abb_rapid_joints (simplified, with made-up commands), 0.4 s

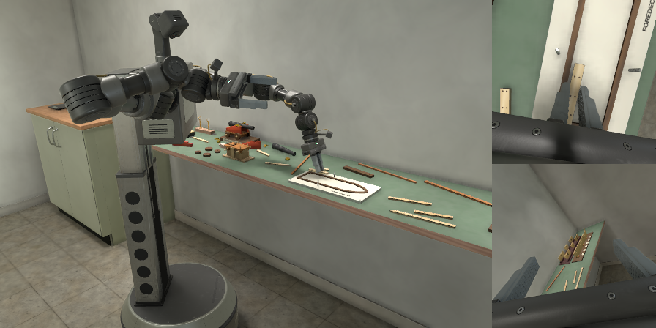R joints 59 108 -35 144 -41 -42 -27, 450 -514 467, 97 -22 -8, -24 -90 -37, 110. L joints 84 1 -98 56 -60 -5 -77, 668 0 48, 25 -22 -94, -66 -75 0, 14. Torso joints 744. Base. Camera 438 -1591 651, -5 94 -34, 100 4 -4
T_ROB_R: MoveAbsJ [58.5,108.4,-34.6,143.9,-41.1,-41.6,-27.0], v10, fine, tool0;
T_ROB_R: g_MoveTo 110.0;
T_ROB_L: MoveAbsJ [83.5,1.1,-98.5,55.9,-60.2,-5.2,-77.1], v10, fine, tool0;
T_ROB_L: g_MoveTo 13.8;
Set_torso [743.5];
Set_base [0.0,0.0,0.0];

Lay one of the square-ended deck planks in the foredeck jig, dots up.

T_ROB_L: MoveAbsJ [83.1,1.1,-98.7,55.6,-59.7,-5.3,-77.4], v10, fine, tool0;
T_ROB_L: g_MoveTo 9.9;
